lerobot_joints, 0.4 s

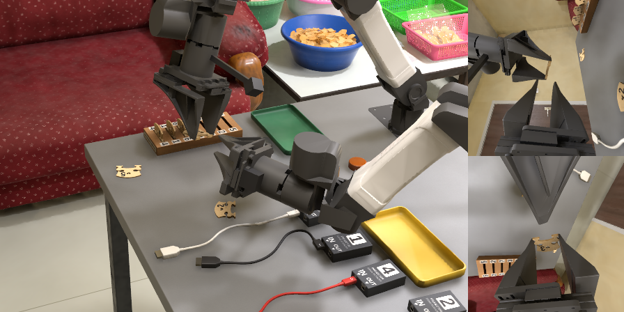R joints 4 35 59 69 86 64, 527 -214 127, 28 10 -95, 82 50 29, 45. L joints 40 50 95 -61 78 74, 506 -169 118, 62 -78 9, 28 11 -95, 28. Camera 890 871 797, -31 -79 -53, -94 35 2
{"right_j1.pos": 4.0, "right_j2.pos": 35.1, "right_j3.pos": 59.2, "right_j4.pos": 69.0, "right_j5.pos": 85.5, "right_j6.pos": 63.8, "right_grip.pos": 60, "left_j1.pos": 39.6, "left_j2.pos": 49.8, "left_j3.pos": 95.5, "left_j4.pos": -60.7, "left_j5.pos": 78.0, "left_j6.pos": 74.1, "left_grip.pos": 38}

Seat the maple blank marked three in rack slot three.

{"right_j1.pos": 4.0, "right_j2.pos": 34.2, "right_j3.pos": 60.2, "right_j4.pos": 68.3, "right_j5.pos": 85.3, "right_j6.pos": 70.7, "right_grip.pos": 57, "left_j1.pos": 40.4, "left_j2.pos": 51.8, "left_j3.pos": 90.6, "left_j4.pos": -58.3, "left_j5.pos": 79.0, "left_j6.pos": 74.0, "left_grip.pos": 38}
